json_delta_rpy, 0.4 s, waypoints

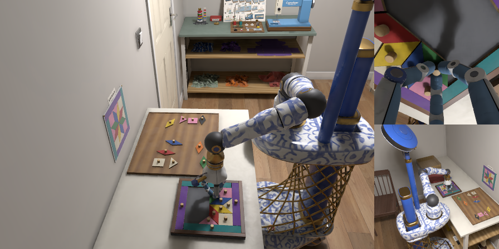R 386 384 833, 1 0 -100, 20 -98 0, 7, tips 0 -11 146, 9 5 146, -11 6 147. Base. Camera 377 1150 1717, 10 -80 -59, -99 -9 -5

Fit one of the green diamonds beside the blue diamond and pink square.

{"arm": {"position": {"x": 0.1, "y": 0.3, "z": -0.1}, "grip": 0.09, "thumb": {"thumb_x": 0.0, "thumb_y": -3.8, "thumb_z": 0.4}, "index": {"index_x": 3.2, "index_y": 1.7, "index_z": 0.5}, "middle": {"middle_x": -3.5, "middle_y": 1.7, "middle_z": 0.3}}, "base": {"forward": 0.0, "left": 0.2, "turn_left": 0.0}}
